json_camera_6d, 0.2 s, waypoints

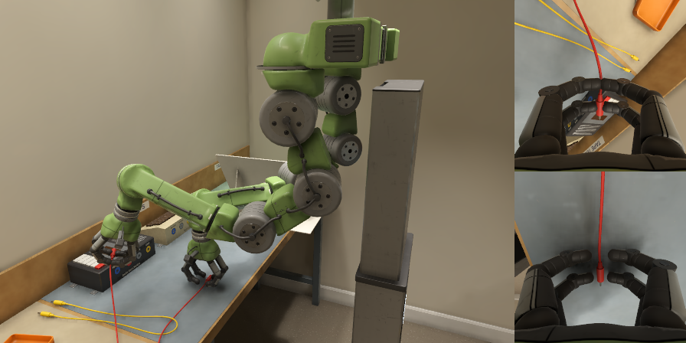R -155 333 1107, 2 95 31, -93 -9 35, 20, tips 18 -18 131, 18 18 130, -18 17 130, -18 -18 130. L -384 236 969, -38 85 36, -90 -26 -34, 0, tips 19 5 129, 18 -5 129, -18 -10 129, -18 10 128. Base. Camera 660, -2 -95 -31
{"right": {"position": [-0.155, 0.333, 1.107], "rotation": [-0.361, 0.293, -0.885, -0.932, -0.095, 0.349], "gripper": 0.020, "thumb": [0.018, -0.018, 0.131], "index": [0.018, 0.018, 0.130], "middle": [-0.018, 0.017, 0.130], "ring": [-0.018, -0.018, 0.130]}, "left": {"position": [-0.384, 0.236, 0.969], "rotation": [0.196, 0.456, -0.868, -0.904, -0.259, -0.340], "gripper": 0.000, "thumb": [0.019, 0.005, 0.129], "index": [0.018, -0.005, 0.129], "middle": [-0.018, -0.010, 0.129], "ring": [-0.018, 0.010, 0.128]}, "base": [0.000, 0.000, 0.000]}

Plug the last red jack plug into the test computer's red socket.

{"right": {"position": [-0.153, 0.344, 1.111], "rotation": [-0.363, 0.293, -0.885, -0.932, -0.095, 0.350], "gripper": 0.020, "thumb": [0.018, -0.019, 0.130], "index": [0.018, 0.018, 0.130], "middle": [-0.018, 0.018, 0.130], "ring": [-0.018, -0.018, 0.130]}, "left": {"position": [-0.384, 0.236, 0.969], "rotation": [0.195, 0.452, -0.870, -0.907, -0.255, -0.335], "gripper": 0.000, "thumb": [0.019, -0.013, 0.115], "index": [0.018, 0.022, 0.106], "middle": [-0.018, 0.016, 0.108], "ring": [-0.018, -0.016, 0.108]}, "base": [0.000, 0.001, 0.001]}
